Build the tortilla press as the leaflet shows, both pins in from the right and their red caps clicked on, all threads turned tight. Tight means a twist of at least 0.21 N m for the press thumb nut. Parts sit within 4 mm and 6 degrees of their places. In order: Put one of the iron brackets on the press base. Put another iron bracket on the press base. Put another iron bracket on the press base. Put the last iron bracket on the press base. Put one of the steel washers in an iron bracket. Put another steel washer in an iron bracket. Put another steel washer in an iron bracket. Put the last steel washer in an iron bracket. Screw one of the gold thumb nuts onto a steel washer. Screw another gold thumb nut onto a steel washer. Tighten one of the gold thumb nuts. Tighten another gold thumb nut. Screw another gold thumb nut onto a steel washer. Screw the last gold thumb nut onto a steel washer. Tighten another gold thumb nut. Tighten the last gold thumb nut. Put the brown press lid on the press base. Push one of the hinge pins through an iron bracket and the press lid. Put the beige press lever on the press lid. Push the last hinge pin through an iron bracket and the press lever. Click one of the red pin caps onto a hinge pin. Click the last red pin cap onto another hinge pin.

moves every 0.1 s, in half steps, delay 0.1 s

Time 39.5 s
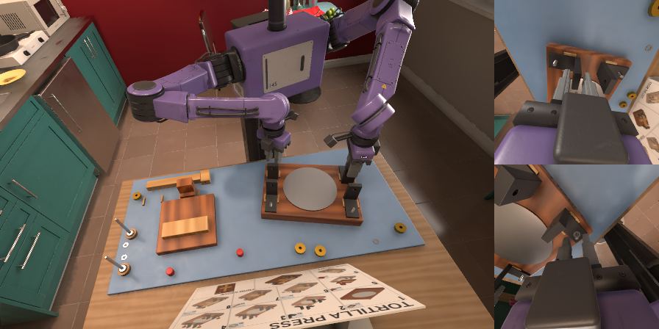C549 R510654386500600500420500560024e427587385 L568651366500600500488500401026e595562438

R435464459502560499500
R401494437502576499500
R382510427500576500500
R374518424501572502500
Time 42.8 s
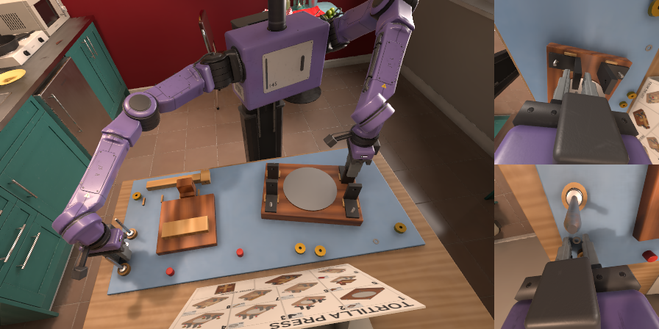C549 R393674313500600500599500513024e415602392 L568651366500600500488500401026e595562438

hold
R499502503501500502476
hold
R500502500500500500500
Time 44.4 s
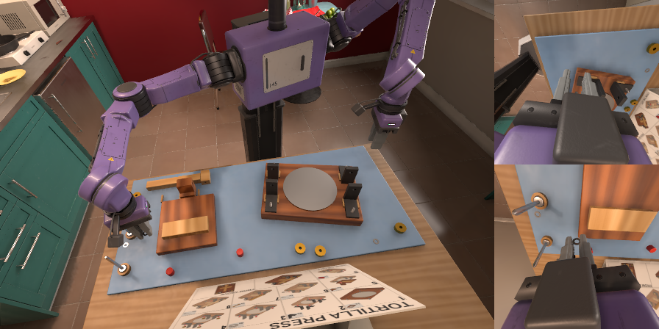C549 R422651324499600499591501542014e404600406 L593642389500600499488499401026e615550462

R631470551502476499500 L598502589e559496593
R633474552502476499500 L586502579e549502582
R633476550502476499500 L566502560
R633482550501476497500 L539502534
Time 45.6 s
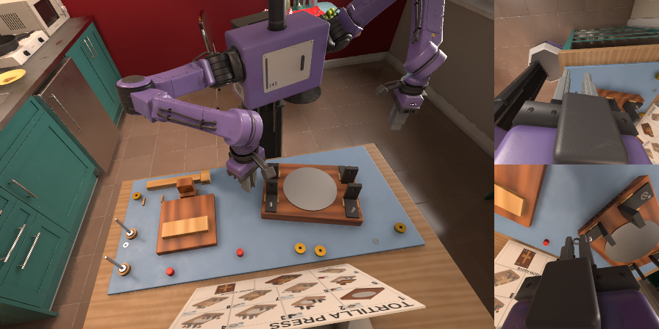C549 R496641351499600499563502578014e421585389 L611642405500600500488500401026e625550479

R635498551501476497500
R637500550502476499500
R638502552502476499500
R638502552501476497500
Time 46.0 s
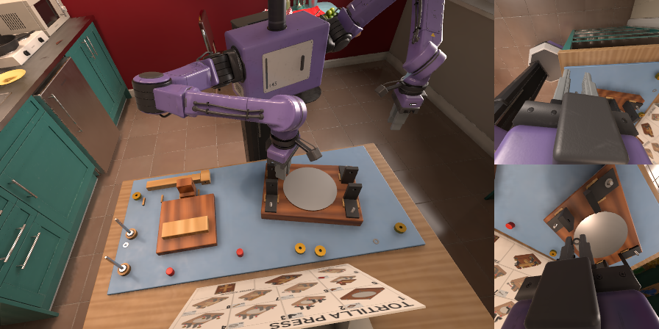C549 R521640360499600499550502586014e440580380 L611642405500600500488500401026e625550479

R636504553501476497500
R636508553501474497500
R635510551501472497500
R636514553501472497500
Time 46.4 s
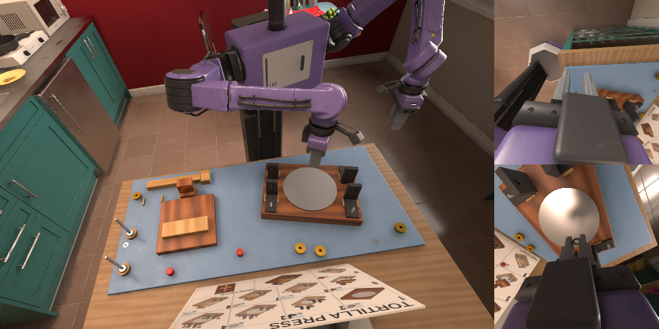C549 R546641369499600499535501594014e463578377 L611642405500600500488500401026e625550479

R633520550501470497500
R615532544501468497500
R588546535501470497500
R551554521501480497500
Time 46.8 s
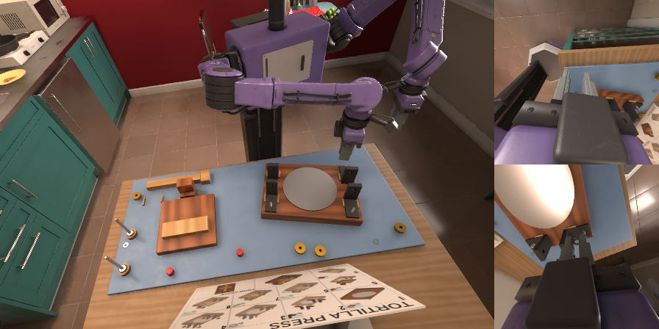C549 R566645377500600499519501598014e480579378 L611642405500600500488500401026e625550479

R521556509
R505546502
R501532502500500500500
R501516502
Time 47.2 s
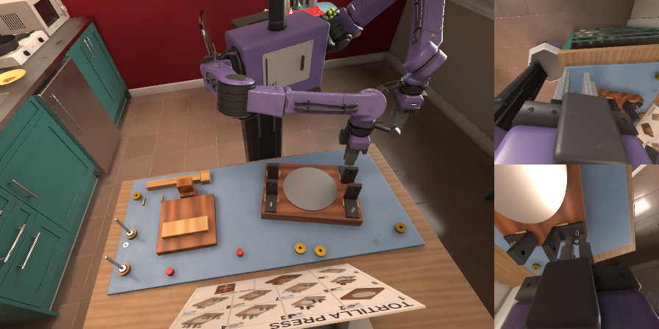C549 R570655378501600499512501599014e487585378 L611642405500600500488500401026e625550479

hold
hold
hold
hold
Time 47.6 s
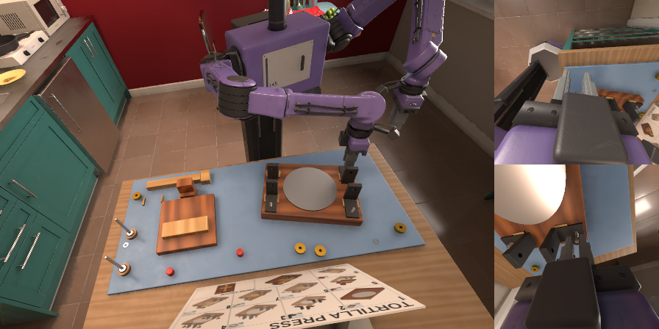C549 R570656378500600499512501599014e487585378 L611642405500600500488500401026e625550479

hold
hold
L502500499
hold
hold
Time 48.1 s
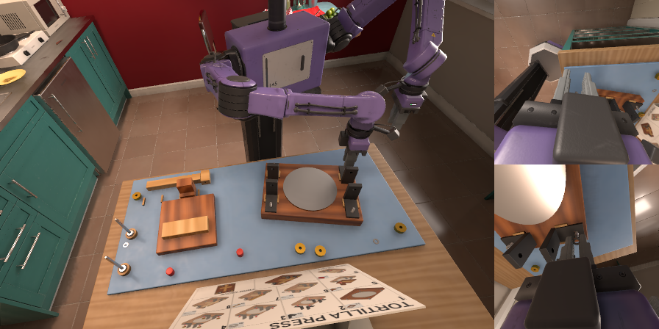C549 R570656378500600499513501599014e487585378 L611642405500600500488500401026e625550479

hold
R500502500
R500506500
R500510500e497512497
R498512501
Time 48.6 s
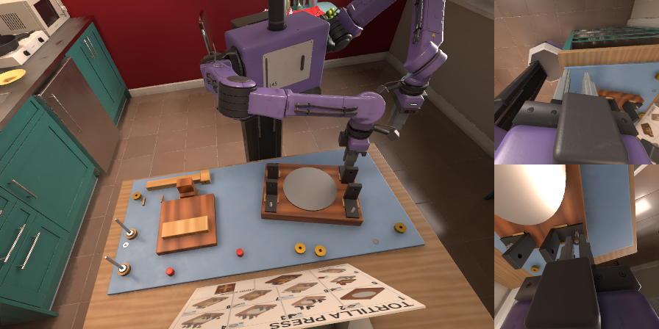C549 R570656378500600499512501599014e487586377 L611642405500600500488500401026e625550479

R497512499501500497500
R499510498
R500510500
R500508500
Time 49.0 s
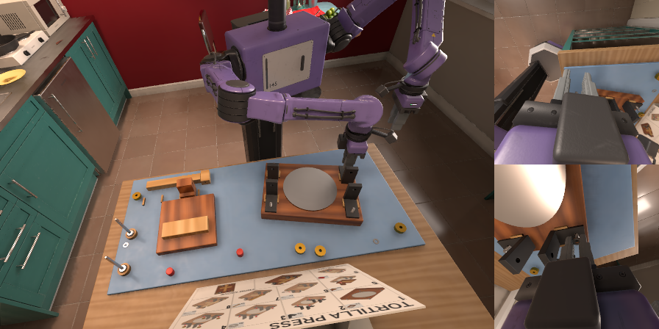C549 R570659378501600500513500599014e486588377 L611642405500600500488500401026e625550479

R500508500
R500508500
R500508500
R500510500
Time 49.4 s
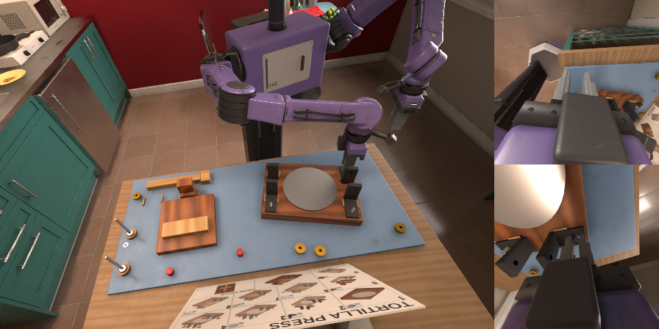C549 R570660378501600500512500599014e487589377 L611642405500600500488500401026e625550479

R500512500
R500512500
R500512500
R500510500
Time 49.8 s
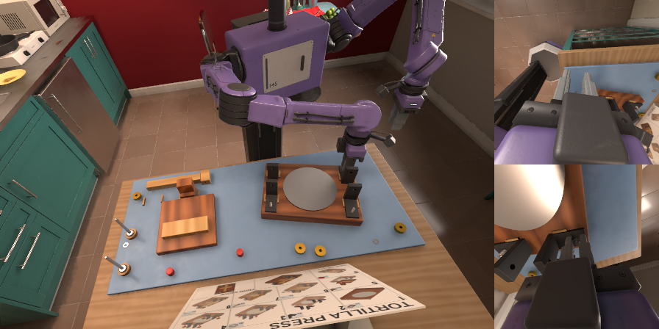C549 R570662378501600500512500599014e487590377 L611642405500600500488500401026e625550479

R498508501
hold
R500502500
hold
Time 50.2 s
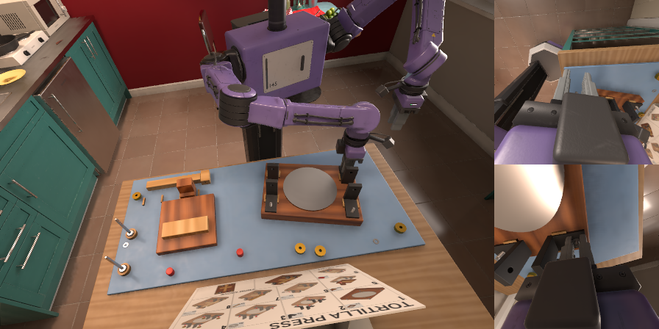C549 R570663378501600500512500599014e487590376 L611642405500600500488500401026e625550479

hold
R500500500500500500510
hold
hold
hold
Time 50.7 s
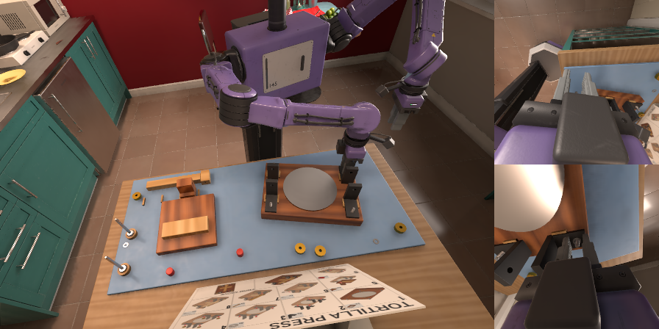C549 R570664378501600500512500599024e487591377 L611642405500600500488500401026e625550479

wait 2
R498470501
R498440501500502500500
R494422500500514500500
R487428499500530500500
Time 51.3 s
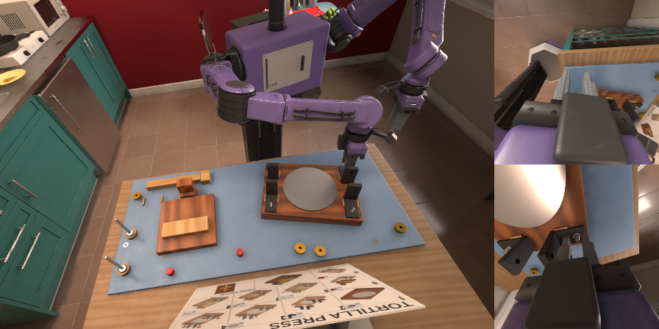C549 R569655378501600500515500599024e486586377 L611642405500600500488500401026e625550479

R462446489500558500500
R434464478500580500500
R407478469500594500500
R388482466500596500500
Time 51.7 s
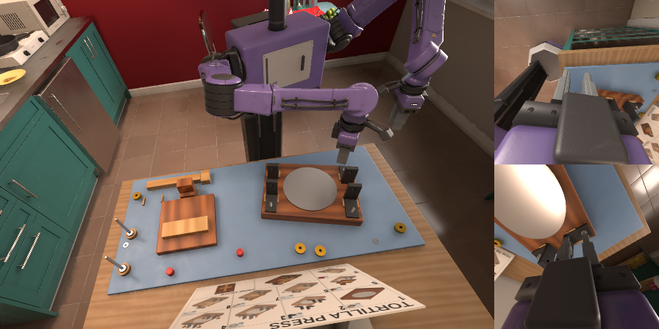C549 R561647376502600499551500586024e479583376 L611642405500600500488500401026e625550479

R376486462502596499500
R369490460502596499500
R366492457501594502500
R362496459501592502500
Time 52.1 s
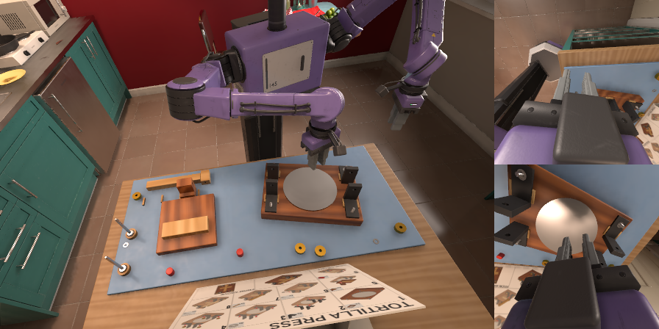C549 R535644367502600498594499533024e451583376 L611642405500600500488500401026e625550479

R362498459501590502500
R362500459502588499500
R363500456501586502500
R364502458501586502500
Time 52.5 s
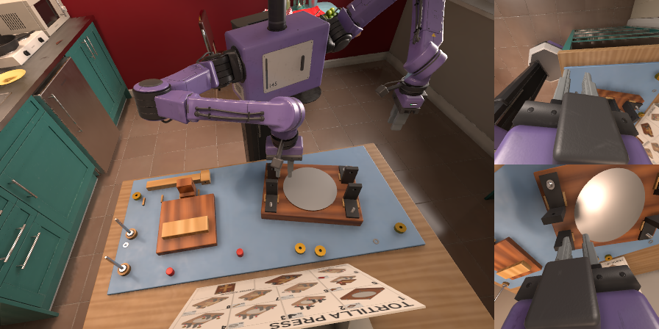C549 R513644361502600498598498483024e433585382 L611642405500600500488500401026e625550479

R362504459501584502500
R362506459500584500500
R361506457500584500500
R361508457501584502500
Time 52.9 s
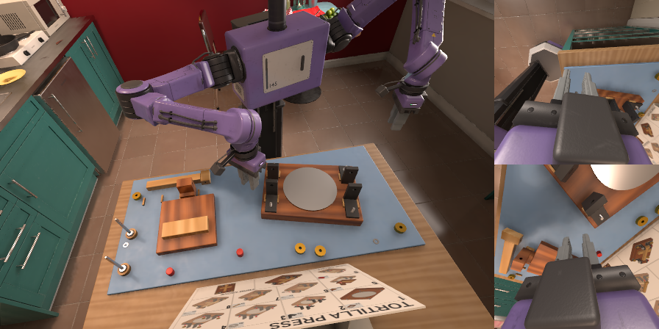C549 R484645352501600498570498429024e412594397 L611642405500600500488500401026e625550479

R363510456503584501500
R363510456503584501500
R364512458501584502500
R362514459501584502500
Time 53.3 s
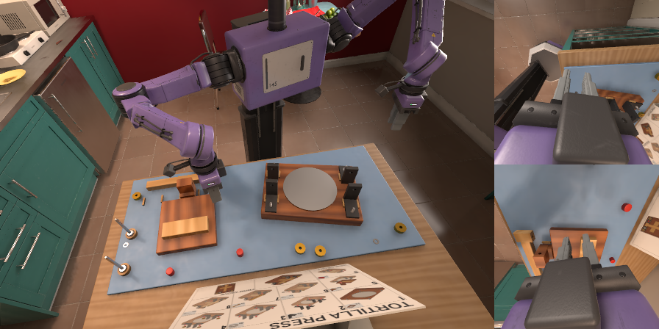C549 R462646345501600499529499404024e405599405 L611642405500600500488500401026e625550479

R362516459501586502500
R361520457501588502500
R363522456501588502500
R363524456501590502500
